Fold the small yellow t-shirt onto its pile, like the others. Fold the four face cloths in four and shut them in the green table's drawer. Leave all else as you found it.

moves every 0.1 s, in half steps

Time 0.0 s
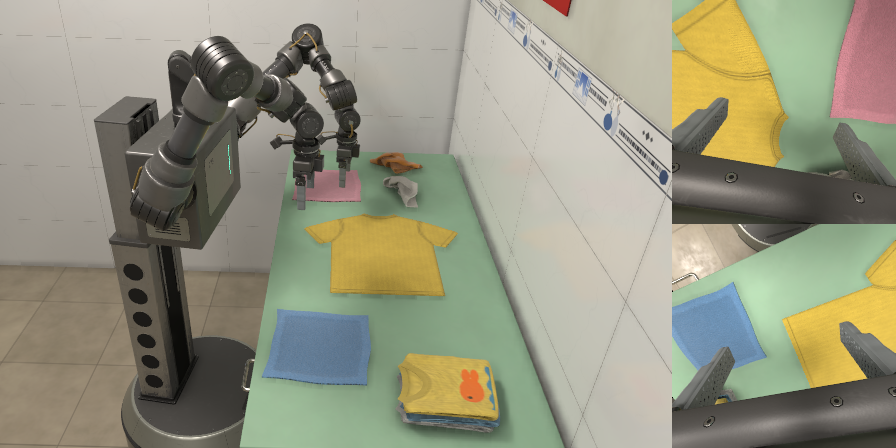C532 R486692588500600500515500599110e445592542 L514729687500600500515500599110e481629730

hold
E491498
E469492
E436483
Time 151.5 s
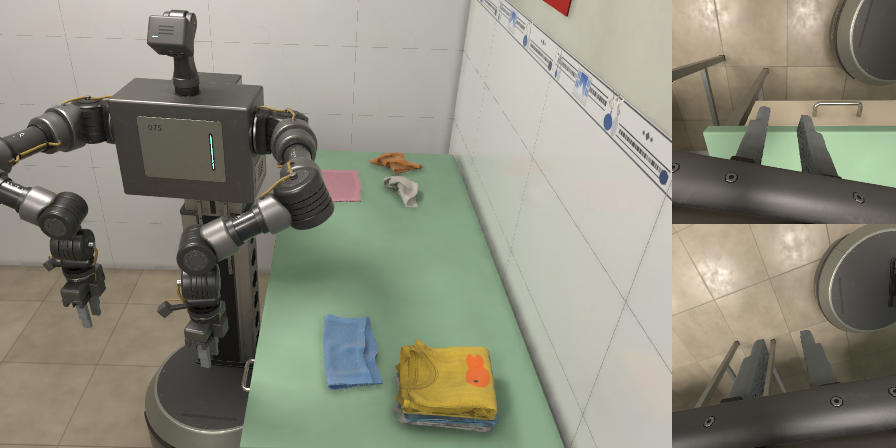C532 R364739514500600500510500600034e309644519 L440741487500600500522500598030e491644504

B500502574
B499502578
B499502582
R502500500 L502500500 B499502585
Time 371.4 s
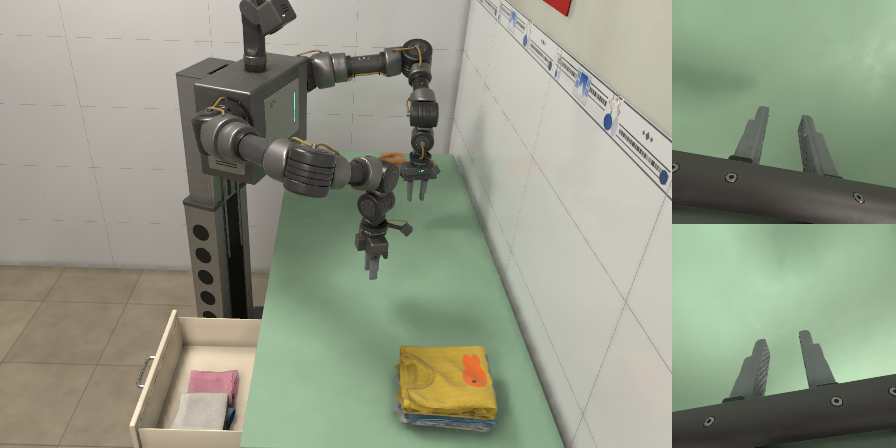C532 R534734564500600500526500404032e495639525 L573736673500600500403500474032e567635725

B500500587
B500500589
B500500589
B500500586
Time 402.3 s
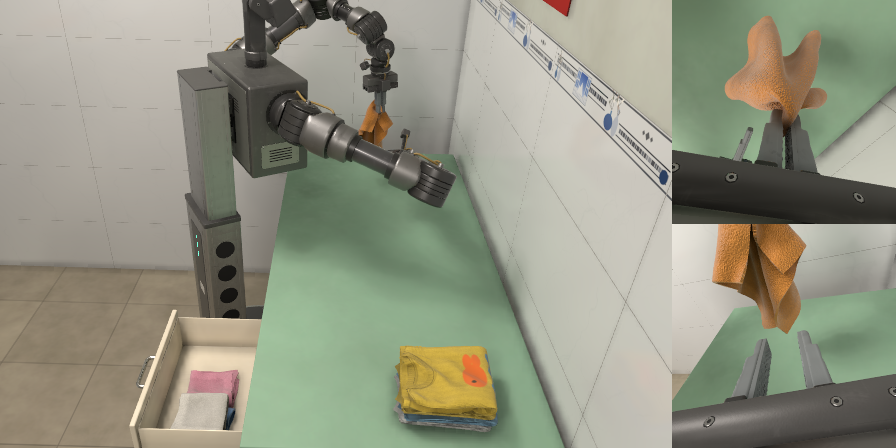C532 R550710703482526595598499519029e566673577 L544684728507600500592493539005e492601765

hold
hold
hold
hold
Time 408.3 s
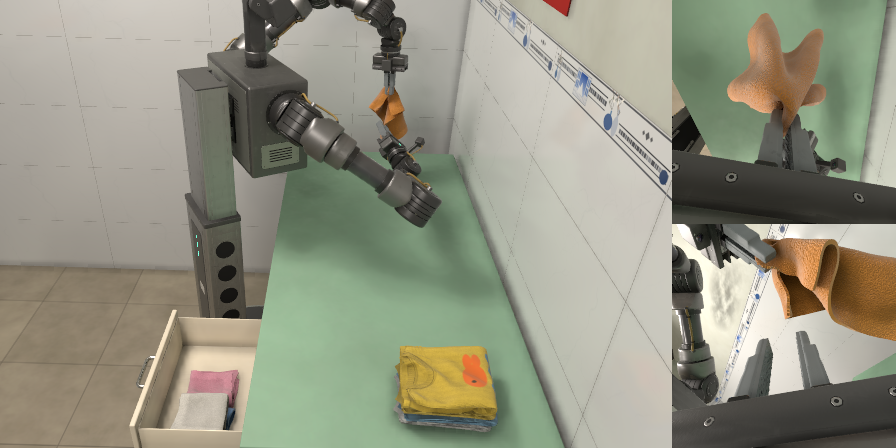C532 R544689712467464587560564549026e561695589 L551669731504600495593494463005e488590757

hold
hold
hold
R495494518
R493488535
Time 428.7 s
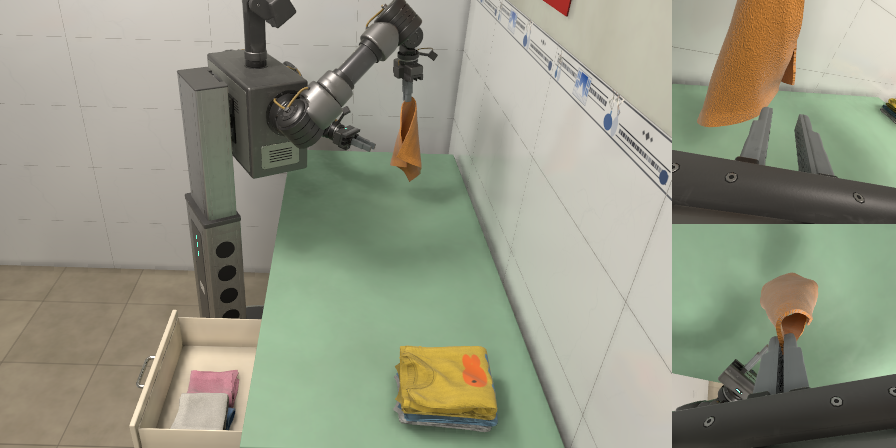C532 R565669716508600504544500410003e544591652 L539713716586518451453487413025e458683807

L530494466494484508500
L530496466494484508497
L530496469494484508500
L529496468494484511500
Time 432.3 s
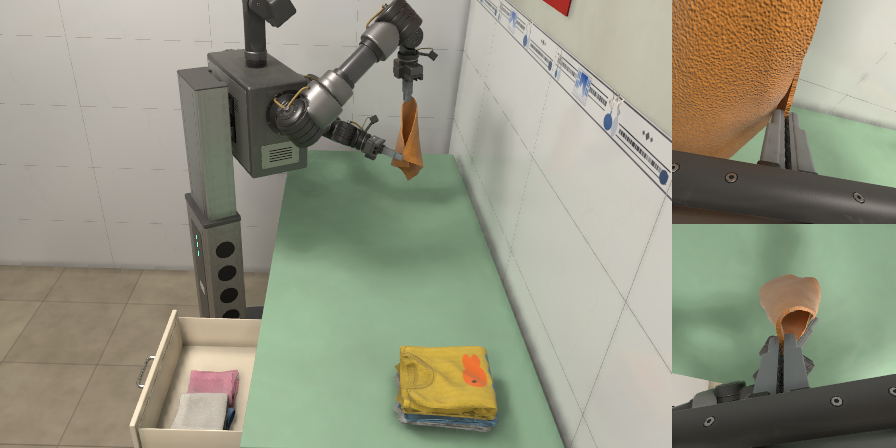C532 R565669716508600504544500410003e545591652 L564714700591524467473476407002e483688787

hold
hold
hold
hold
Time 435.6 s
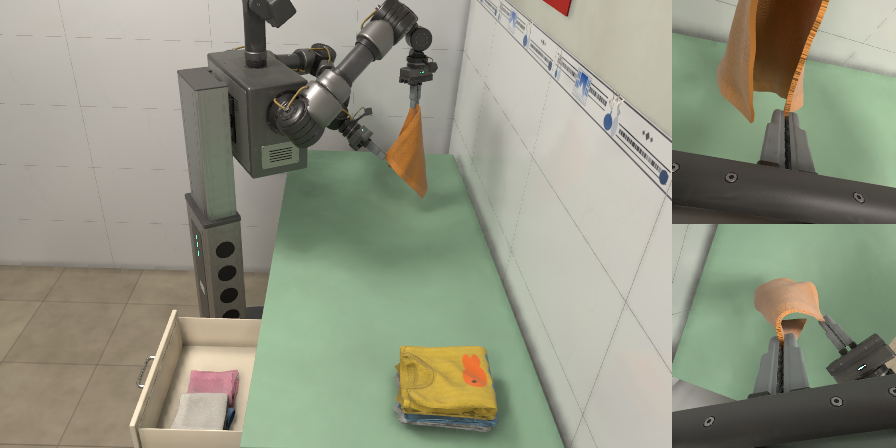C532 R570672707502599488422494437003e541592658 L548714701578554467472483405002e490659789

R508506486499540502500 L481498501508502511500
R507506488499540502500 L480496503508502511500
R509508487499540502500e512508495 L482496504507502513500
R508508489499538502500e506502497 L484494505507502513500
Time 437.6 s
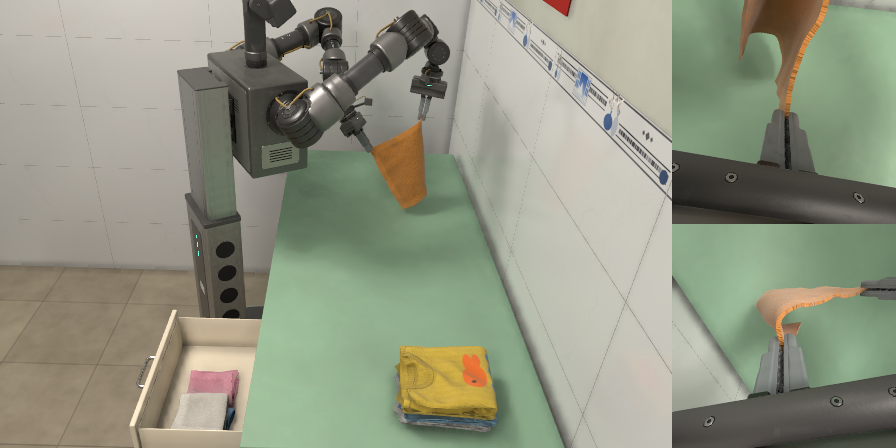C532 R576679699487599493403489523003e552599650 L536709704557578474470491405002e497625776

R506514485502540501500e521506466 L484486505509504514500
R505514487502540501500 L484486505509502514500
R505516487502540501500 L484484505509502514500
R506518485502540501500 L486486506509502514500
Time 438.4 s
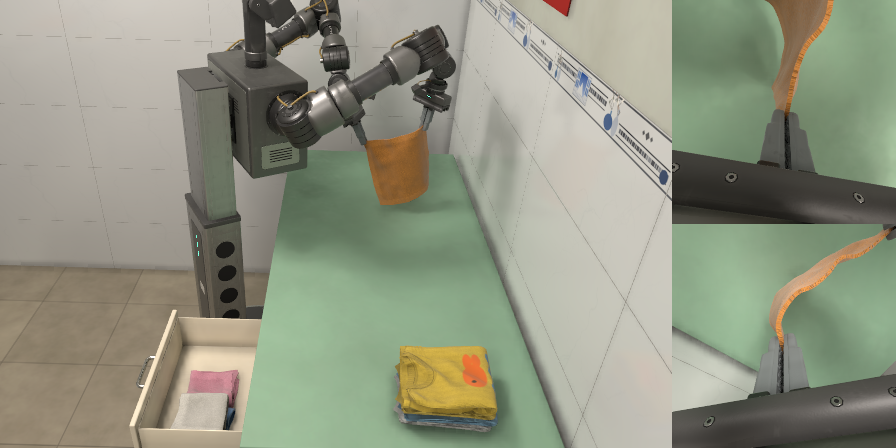C532 R577685694485599503428487568003e562605635 L530704706541589481467495406002e494612772

R501520485502534501500 L488482505509504514500
R501522485502528501500 L489480503509502514500
R499522486502516501500 L488480505509502516500
R498522487 L490480506509504516500
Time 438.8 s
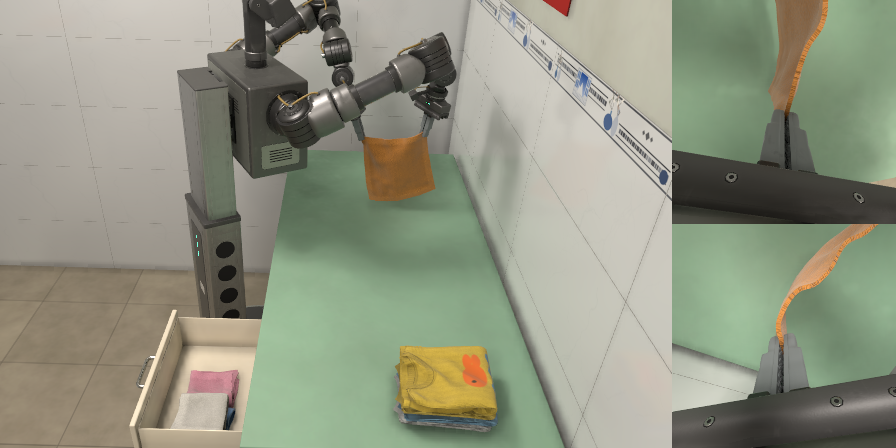C532 R577689691485599506439486578003e566609629 L528700707532594486466497406002e493606769

R498522487 L493480505510504515500
R497522489499500502500 L493480505509504514500
R497522489e507510488 L494480503509504514500
R497522489e505506487 L494480503509504514500
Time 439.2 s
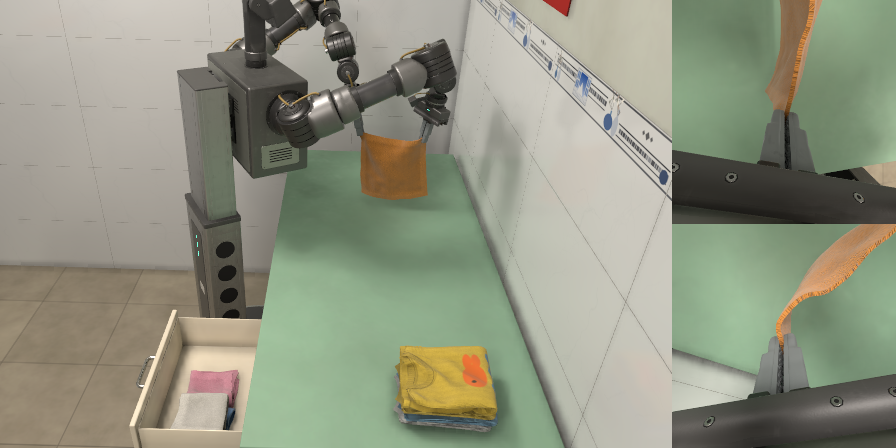C532 R577694689484599506439485578003e567612627 L527696707523597490463499407002e492602766

R496516491 L496486503506502510500
hold
hold
hold
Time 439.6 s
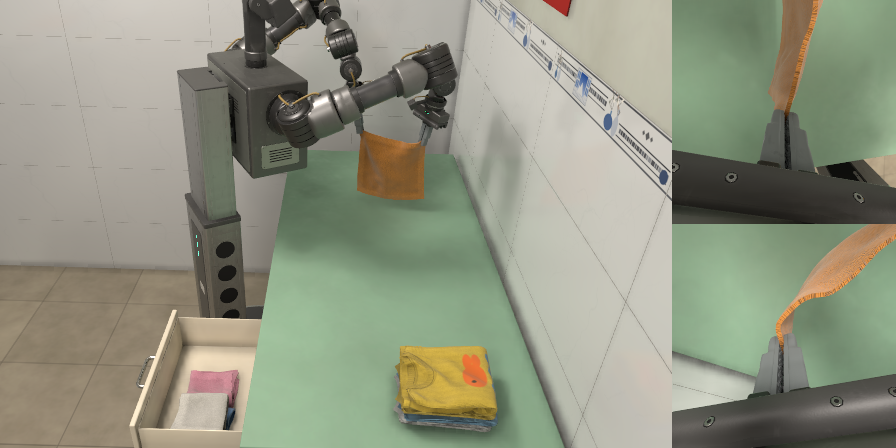C532 R576695688484599506439485578003e568613625 L527695708519598492463500407002e492600765

hold
hold
hold
hold
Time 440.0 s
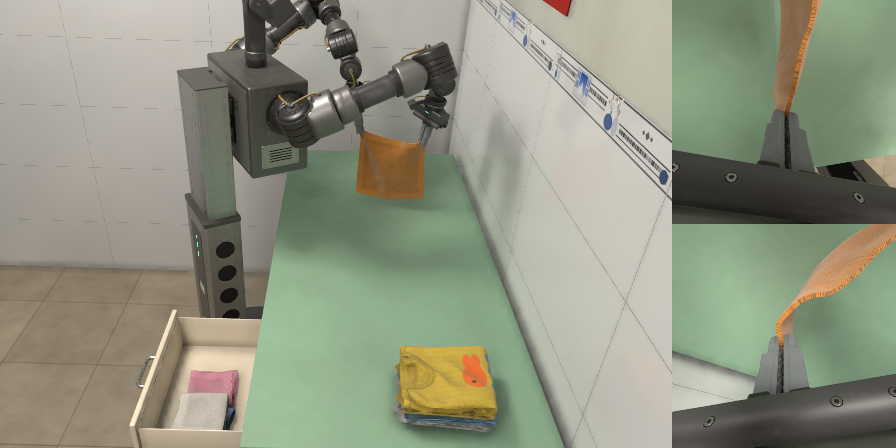C532 R576695688484599506439485578003e568613626 L527695708519598492463500407002e492600765

hold
hold
hold
hold
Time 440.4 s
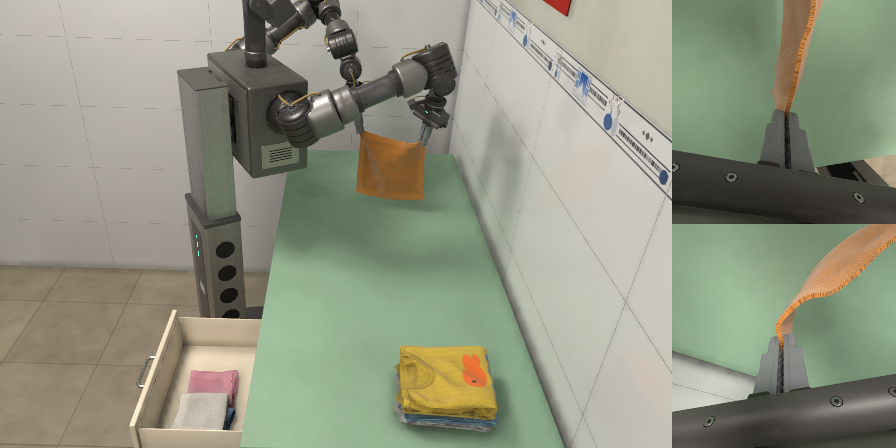C532 R576695688484599506439485578003e568613626 L527695708519598492463500407002e492600765

hold
hold
hold
hold
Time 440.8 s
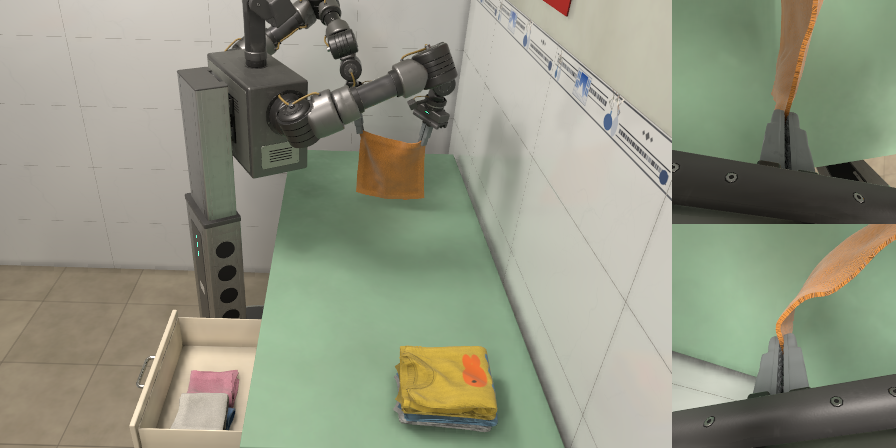C532 R576695688484599506439485578003e568612626 L527695708519598492463500407002e492600765

hold
hold
hold
hold
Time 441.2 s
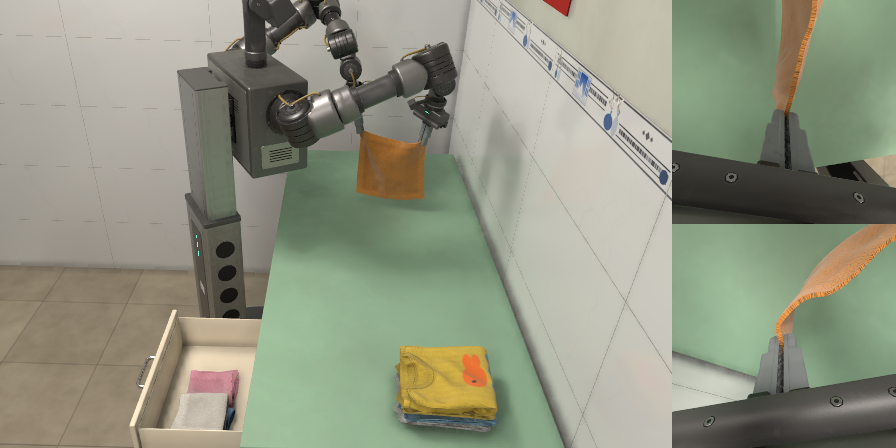C532 R576695688484599506439485578003e568613626 L527695708519598492463500407002e492600765

hold
hold
R499510493502500501500 L495506493
R499520486502498501500 L490512488
R497528480 L489516483e509502482
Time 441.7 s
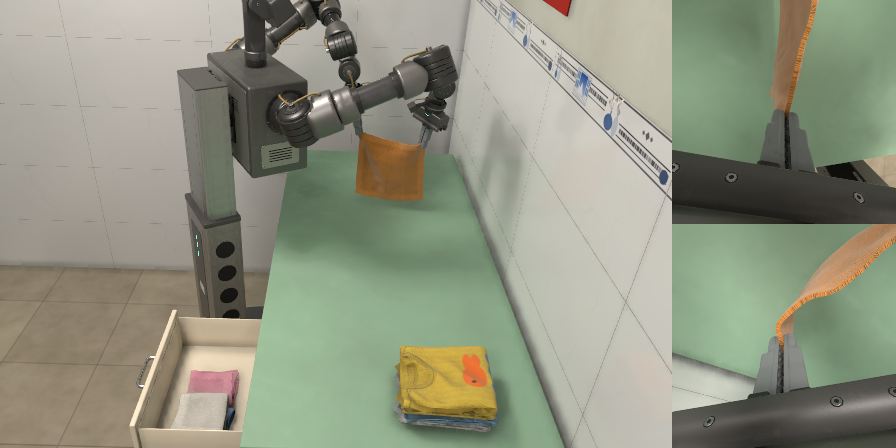C532 R576697686484598507439485577003e568614624 L526697706519598492463500407002e493601764

R496528478500498500500 L490516481
R495528479500498500500 L489518483
R497526485500496500500 L489518487
R503528504498500499500 L497522505499500502500
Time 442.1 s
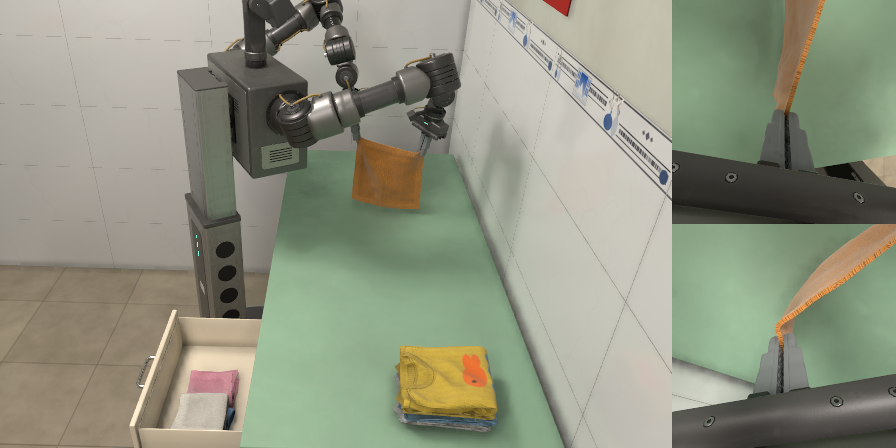C532 R576703683483598506437484576003e570617621 L524700703519598492463500407002e495602761

R509528521497502501500 L508526523497500501500
R513530534495506502500 L515528535495500502500
R515528540495506502500 L515528540495500502500
R514526542495506502500 L514526542
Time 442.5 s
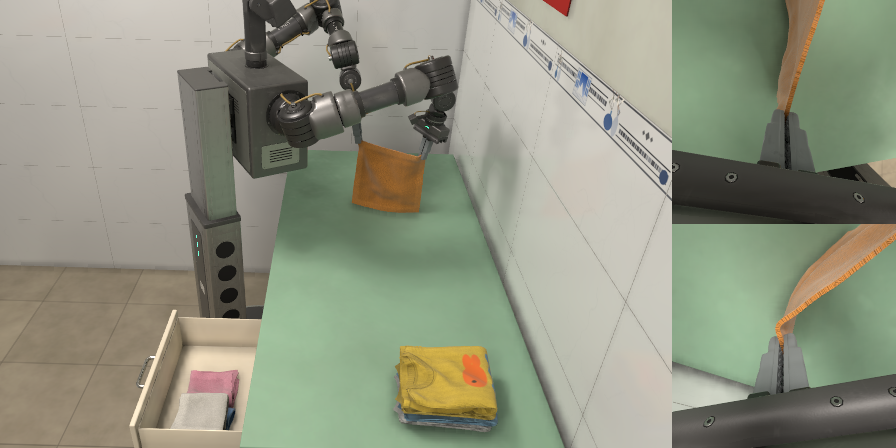C532 R578708688483598504439486578003e570621628 L526705709518598489463497407002e495607767

R517520541496508500500 L515520540497500501500
R515518540497508501500 L515518540
R517518541497508501500 L517518541497500501500
R516522542497508501500 L517522541
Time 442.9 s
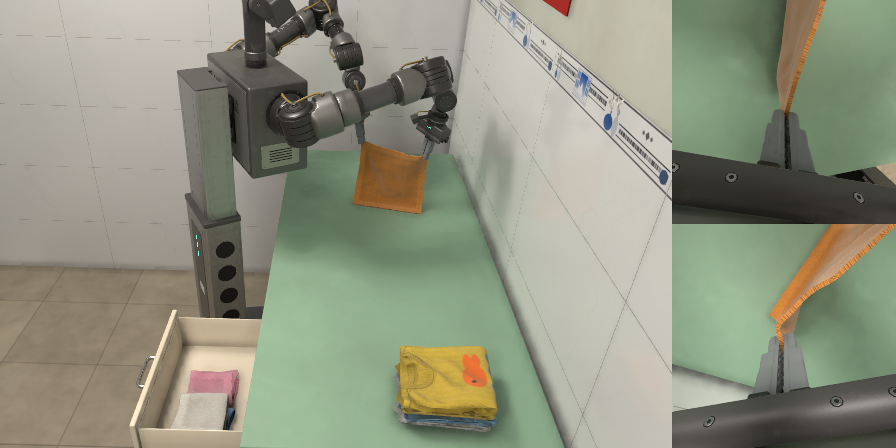C532 R581712696482598502444488582003e569624639 L529709717517598488463495407002e493612774

R517526541497508501500 L517526541
R515528540498508499500 L515528540
R516528538498508499500 L515530540
R516534538501508498500 L515534540e495518518
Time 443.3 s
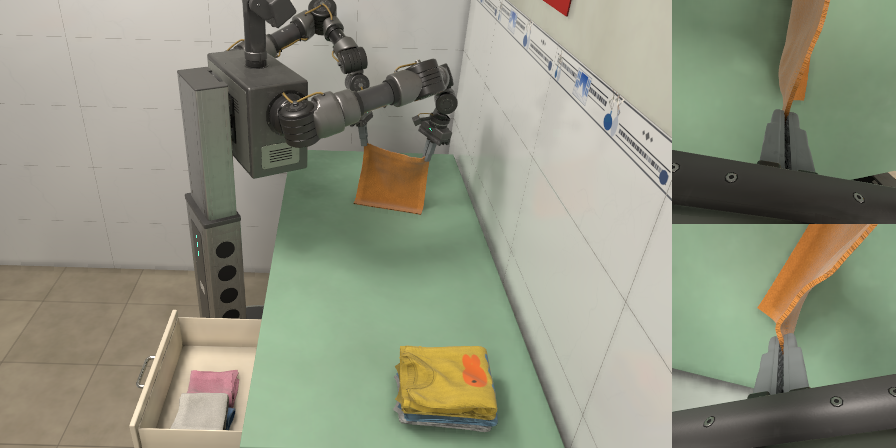C532 R584717704482598502448489585003e566630650 L533715725517598487463494407002e492617779

R515540540501506498500 L515538540503500499500e499524515
R516544542501506498500 L516544542e500528516
R516544542501506498500 L517544541504500497500e500532516
R516540538503506499500 L514540537504500497500e501532514
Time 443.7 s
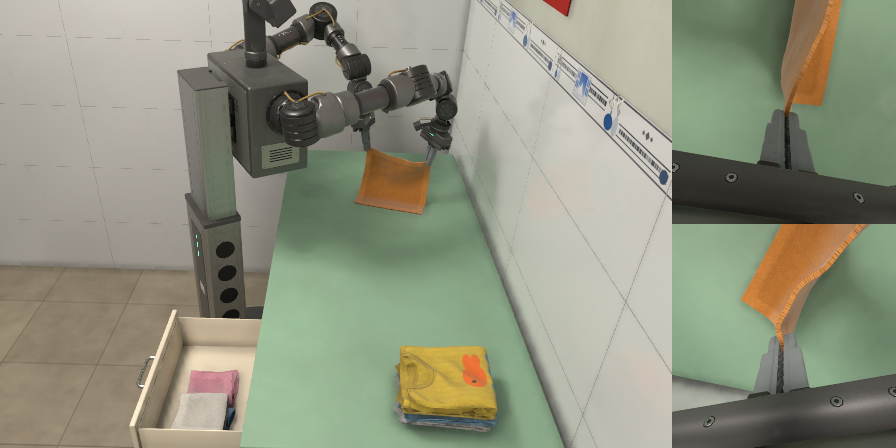C532 R587726712482598503451489586003e562637661 L536723733518598489463496407002e492622782

R513538532503506499500 L511536531504500497500e502528510
R511534526503508499500 L511534526
R511534526502508496500 L511534526504500497500
R513534527504508497500 L510534528
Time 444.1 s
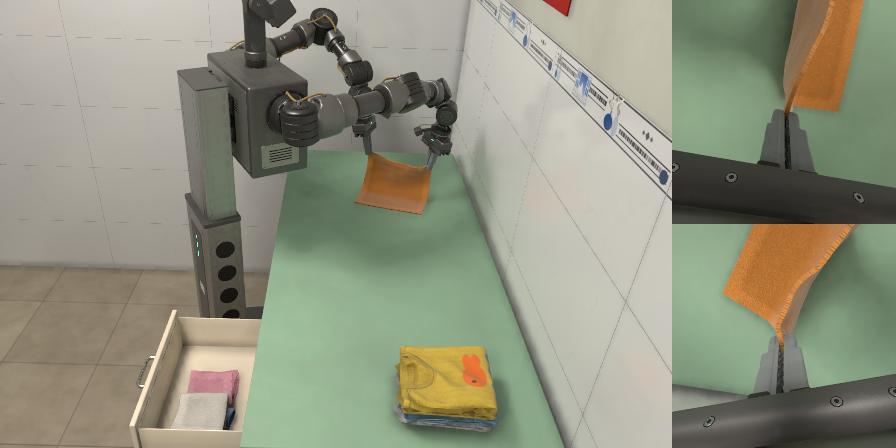C532 R590732717483598505455488588003e558646668 L538729738519598491463498407002e492627784

R511534526503508499500 L511530526505500498500
R507522517 L507520517
R502510508 L503510506
hold
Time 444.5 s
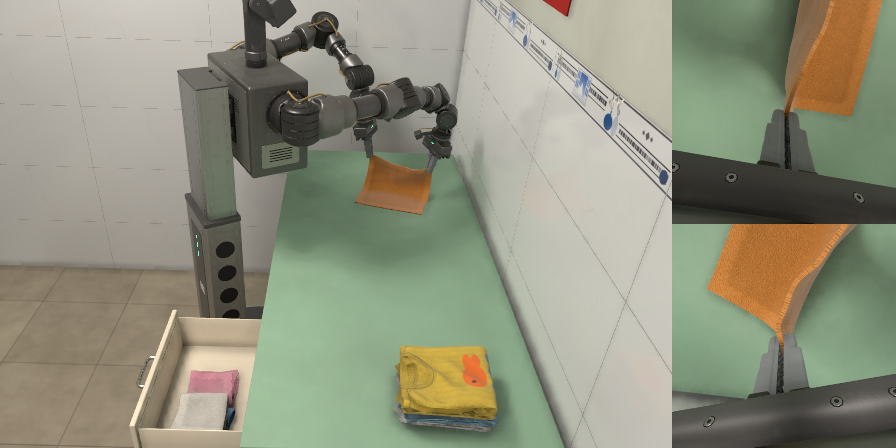C532 R591736720484598507457487589003e554652673 L539733741519598492463500407002e492630785

hold
hold
hold
hold
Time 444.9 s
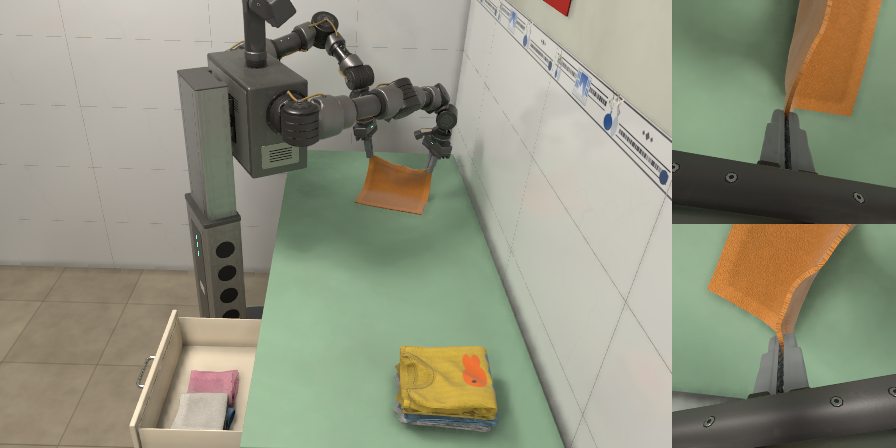C532 R591736720484598507457487589003e554652673 L539733741519598492463500407002e492630785

R496506491503502499500 L497502489503500499500
R493506483506504497500e538498450 L491504479506500497500
R494506477508506498500e551494430 L488506471509500496500
R495502475508506498500e550496423 L489506469512500495500
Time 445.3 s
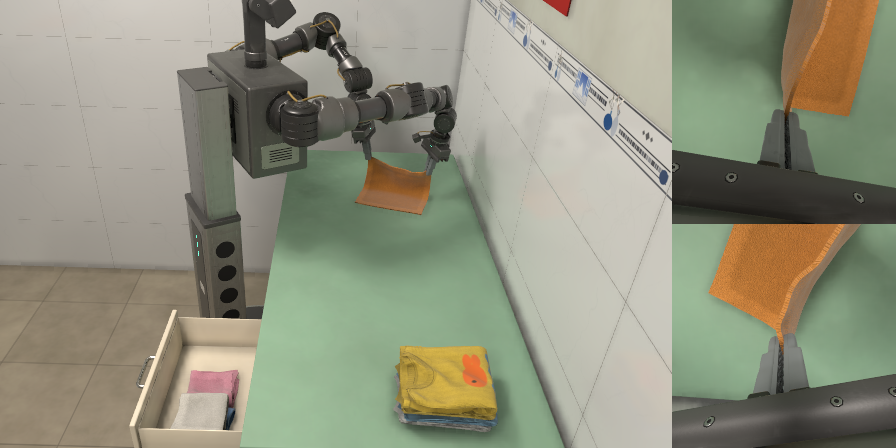C532 R590737717485598511459484590003e560651666 L537734737521598496463504407002e494630782

R494506474511504497500e552498412 L489510465511500492500
R492508473514504494500e552510398 L488514464513500489500
R491512470516506495500 L487518461511502488500
R492516468516506495500 L486522458511502488500
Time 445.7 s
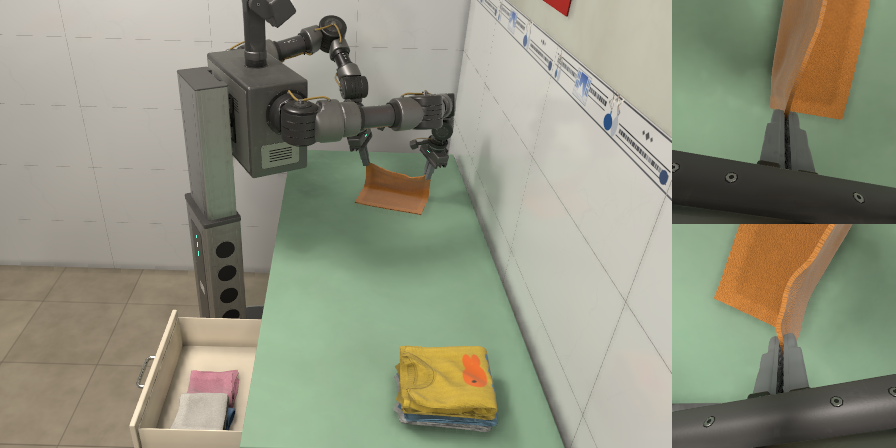C532 R588739712489597520461478590003e569652648 L535737730528596503463514408002e500631775

R492522468515506497500 L486524458512502486500
R491526470514506496500 L483530459512502486500
R488530471514506496500 L482534461514502487500
R488528471515506497500 L486534463513502489500
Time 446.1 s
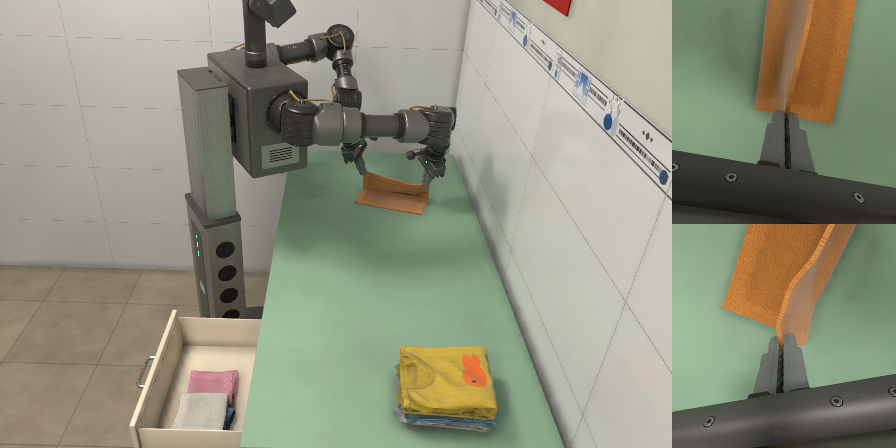C532 R587744707493596529464471589003e573657633 L532743723536593510463524410002e506636763

R491534470513504498500 L488536464511502488500e531548433
R492536473513504498500 L487538468510502490500e525560445
R492538477510504498500 L488542471507500490500e520562450
R491538479510506498500 L489542474507500490500e517556443
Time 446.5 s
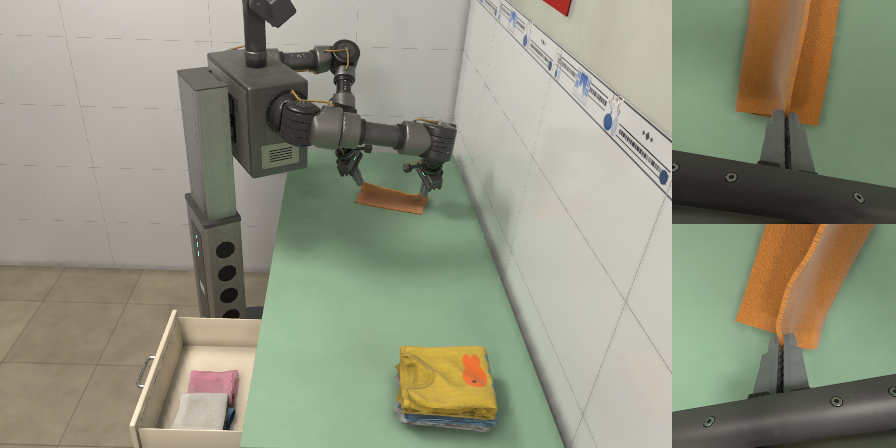C532 R585751702495593536466465587003e575664622 L530750717542589515465532412002e511646752

R495530484 L492536477e508546455
R496528486505502498500 L493530483506502497500e507542470
R498524490505502498500 L495526488e501540485
R496526491 L496528491505500498500e502546488
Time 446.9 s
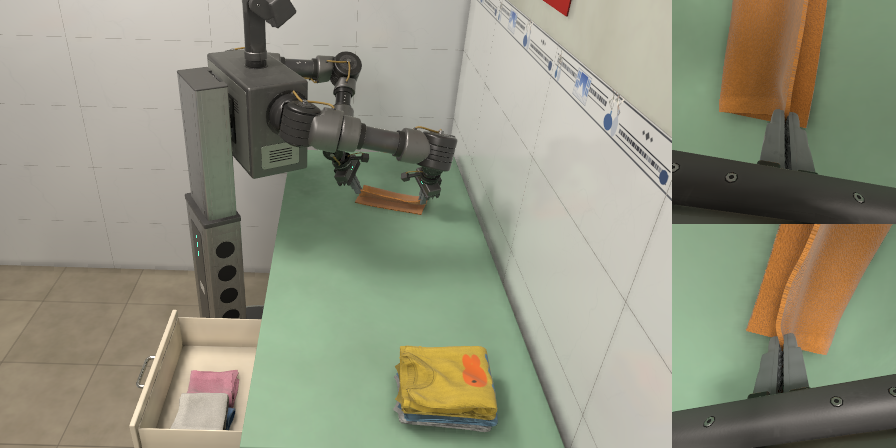C532 R584756699497592539467462586003e574668616 L529756713544588518465535413002e513654746

R498524492504502500500 L494526490e500536482
R498522492 L497524489e500528482
R498516492 L498514492503500499500
hold
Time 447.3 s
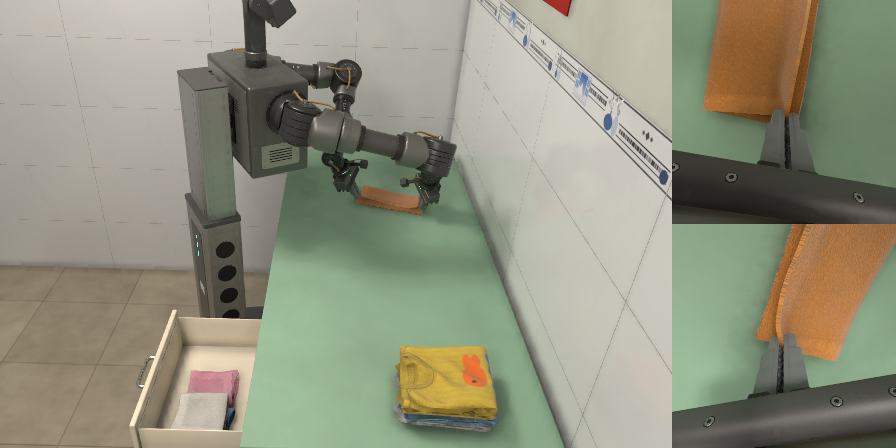C532 R584760697497591541468461586003e574671614 L528760712545587520465537414002e513660743

hold
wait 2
L500500500
hold
R497500496503500499500 L493502501500502496500
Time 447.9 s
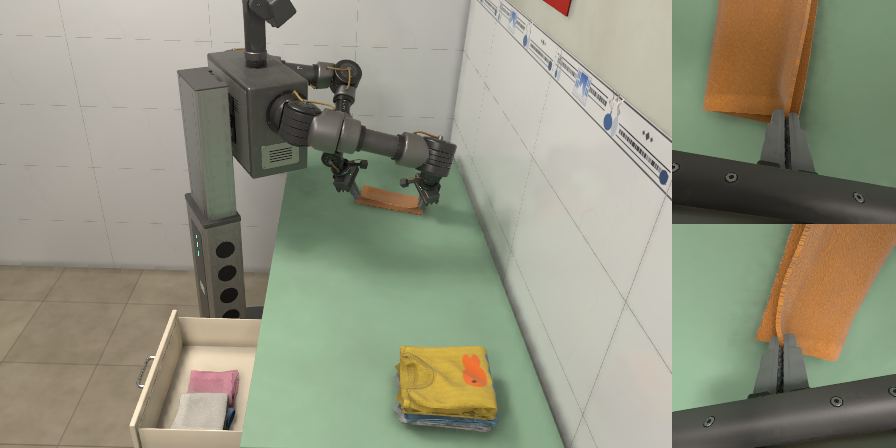C532 R584760698497591541468461586003e574671614 L528760712545587520465537414002e513660742

R496502491504500497510 L486504497502502492510
R493500487504500497508 L486502492501502494508
R494496486503500499519 L490496488500502496520
R496494486 L495492488
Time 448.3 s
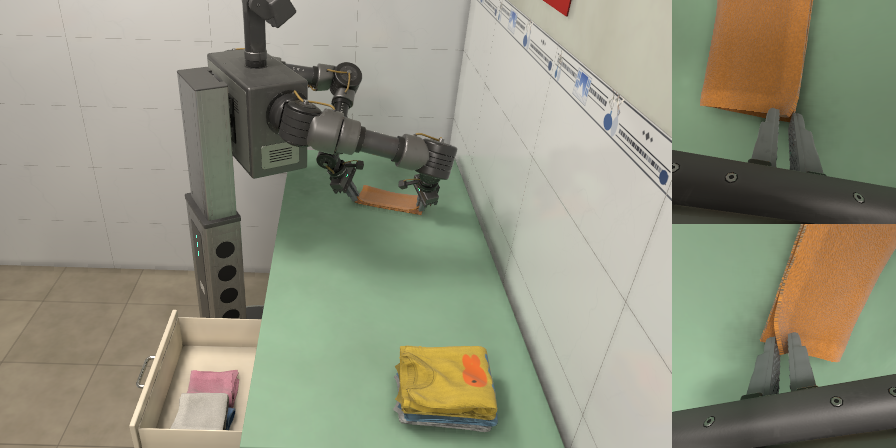C532 R583760696498590543467459585011e574672611 L526760711548586520466539415010e513662740

R495494488500500500514 L493494487500500500514
R493492487497500501500 L494492486
R493488483 L493490483499500502500
R492488480 L492488480497500501500
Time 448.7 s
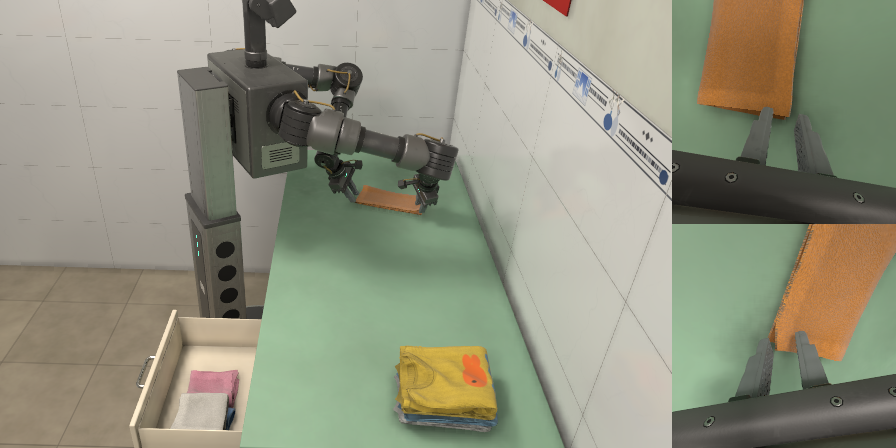C532 R582758693498591542467460586025e574671608 L525758708548586519465539414024e514661736

R491486479496500500508 L491486484496498503504
R489474487487492500500e508464515 L492474502489496508500
R487460495477482497506 L492460523480492516500
R487450502470476493500 L493452539475488521500
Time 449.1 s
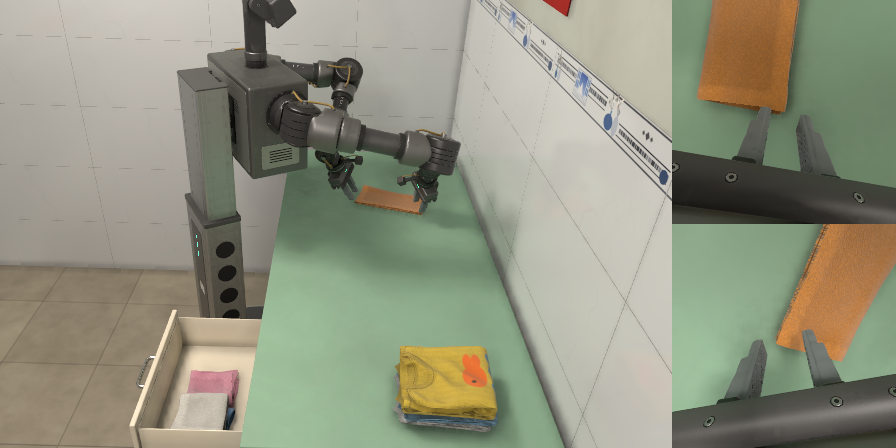C532 R580754690497594535463466587039e575665610 L524754707543589515466531411028e513656742

R485450503468476492506 L492450541473486524504
R486448501468476492500 L493450539473486524500
R485452499470474493507 L493450539474488523500
R481468510476468494500 L488462561482488520500
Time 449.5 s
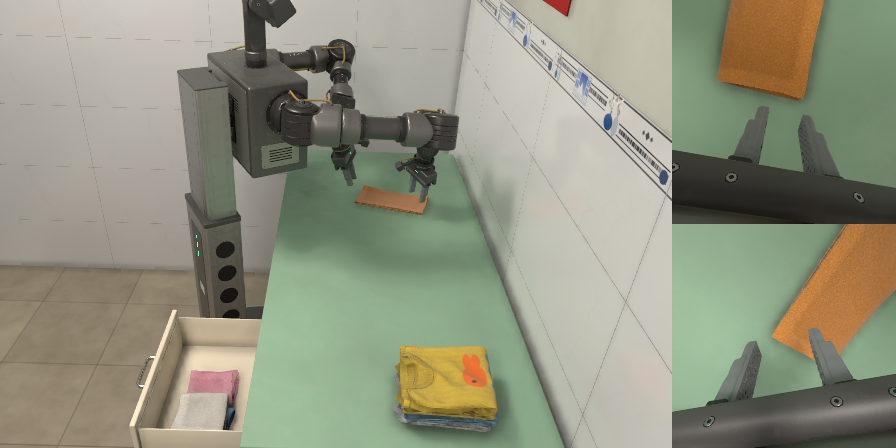C532 R577744690498599515448486584052e575655623 L522744715528596502471511405032e506648766

R473488524485464494506 L481476587491486518500
R468500535491460495500 L478486606496484516500
R470502536493458496506e487486559 L478488609499484515500
R470502534495458497500 L479486607499484515500
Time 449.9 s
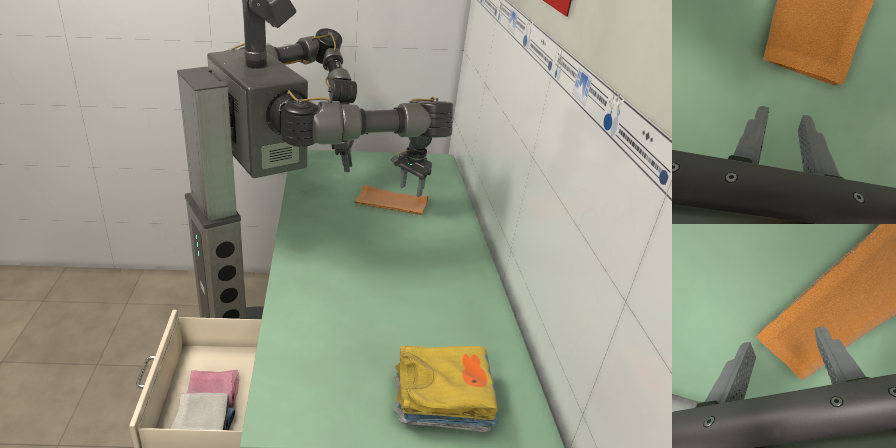C532 R572743695499600507428494569064e573651634 L519741733518598500479503402032e494644785

R469502533495458497506 L479486607499484515500e433474571
R467504532495458497500 L477488608498484517500
R468502535495458497506 L477488608500484518500
R470502534495458497500 L478486609500484518500
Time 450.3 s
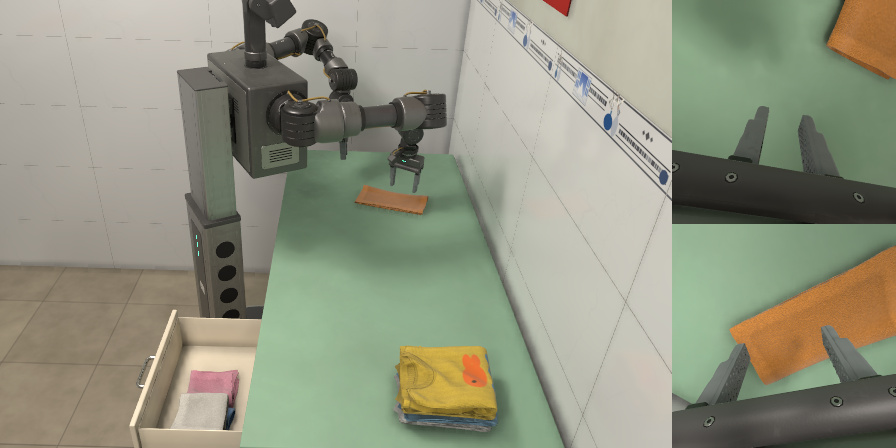C532 R566744702499600503411498547075e570650645 L514738753507600500490500401032e481640798

R471502532495462497500 L480488601500486513500
R480502521496474498500 L487492568500490509500
L493496530
hold
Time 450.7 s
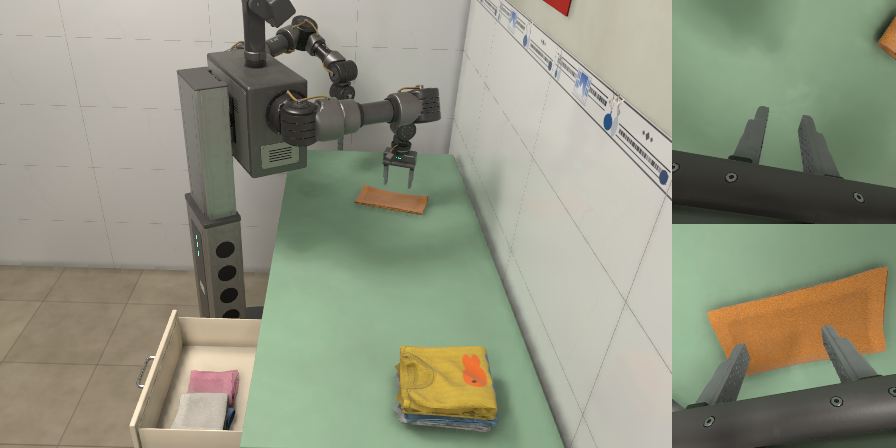C532 R562744707500600500404500530076e568649651 L511737767500600499497499400032e473638804

L502498496
hold
hold
hold
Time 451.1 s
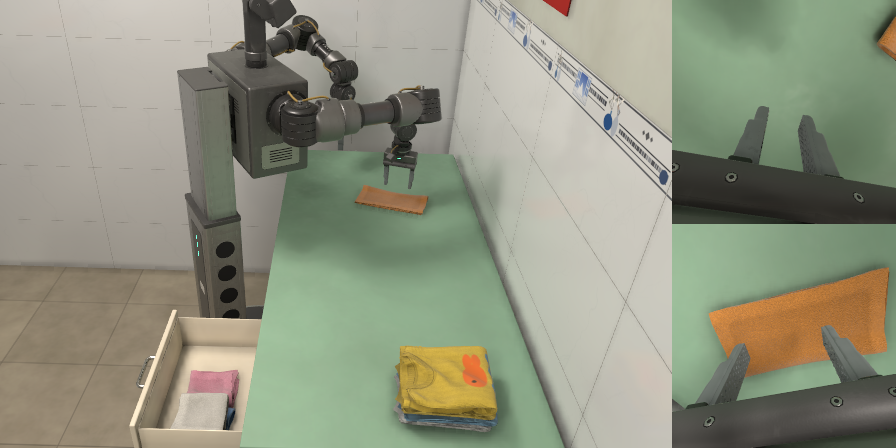C532 R562744706500600500405500530076e568649651 L512736767500600500496500400032e473638804

R499498502 L499500502
L500500500
hold
hold
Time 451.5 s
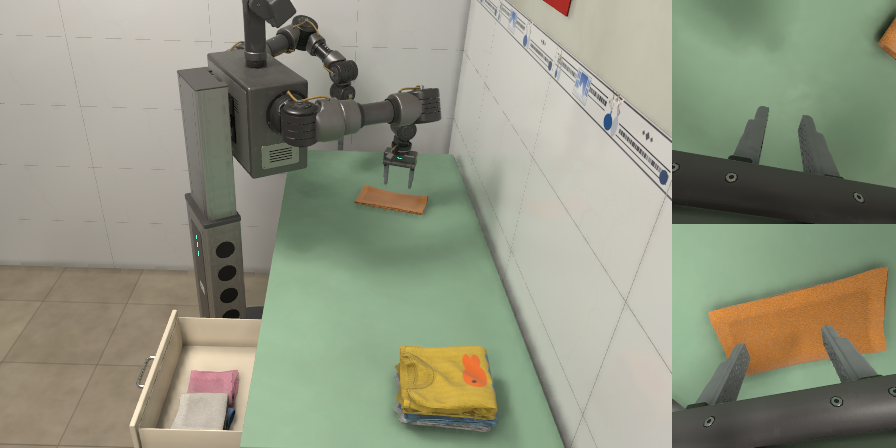C532 R562744706500600500405500530076e568649651 L512736767500600500496500400032e473638804

hold
R496520507
R494538511
R491552513
